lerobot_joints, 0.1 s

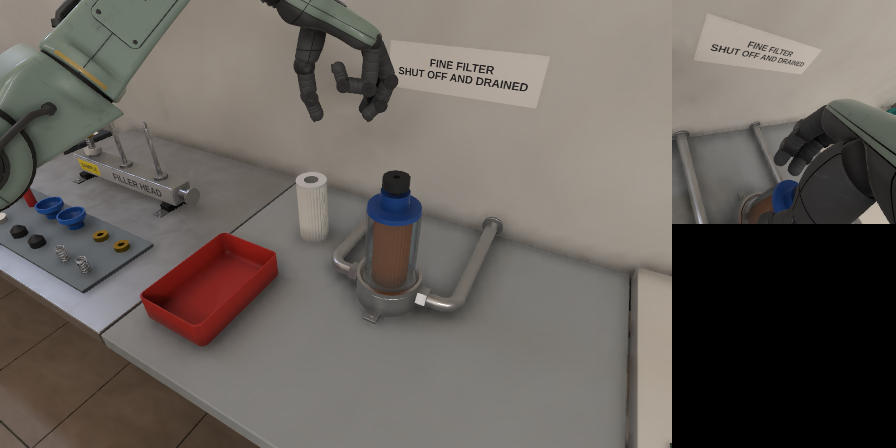R joints 29 11 115 -22 -94 30, 509 -304 298, 0 0 -100, 39 -92 0, 53, tips 20 20 149, 31 92 150, 8 92 150, -13 48 80. Torso joints 839. Camera -37 -446 504, 78 22 -59, 26 -97 -2
{"j1.pos": 28.7, "j2.pos": 10.7, "j3.pos": 114.7, "j4.pos": -21.7, "j5.pos": -94.4, "j6.pos": 30.4, "grip.pos": 46, "thumb_x.pos": 19.5, "thumb_y.pos": 20.4, "thumb_z.pos": 148.8, "index_x.pos": 30.7, "index_y.pos": 91.8, "index_z.pos": 150.1, "middle_x.pos": 8.1, "middle_y.pos": 92.2, "middle_z.pos": 149.9, "ring_x.pos": -13.2, "ring_y.pos": 48.0, "ring_z.pos": 79.8, "t1.pos": 838.9}

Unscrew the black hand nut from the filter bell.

{"j1.pos": 29.1, "j2.pos": 12.2, "j3.pos": 112.5, "j4.pos": -26.2, "j5.pos": -96.6, "j6.pos": 37.1, "grip.pos": 46, "thumb_x.pos": 19.8, "thumb_y.pos": 20.6, "thumb_z.pos": 148.8, "index_x.pos": 30.7, "index_y.pos": 92.1, "index_z.pos": 150.1, "middle_x.pos": 8.1, "middle_y.pos": 91.7, "middle_z.pos": 149.9, "ring_x.pos": -13.4, "ring_y.pos": 47.8, "ring_z.pos": 80.0, "t1.pos": 838.9}
